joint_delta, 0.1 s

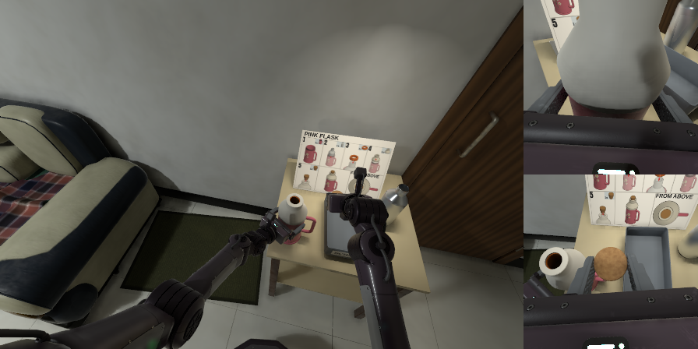R joints -6 -1 -2 114 5 -61 -3, 559 -215 336, 71 0 -70, 0 -100 0, 42. L joints 23 -9 -20 29 -21 16 -13, 599 -87 139, 70 -64 -31, -68 -74 0, 105. Torso joints 915. Base. Camera 135 3 904, 67 4 -74, 5 -100 0

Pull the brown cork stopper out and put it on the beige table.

R443498558537489569516490 L499501500503499499501489 B500500500
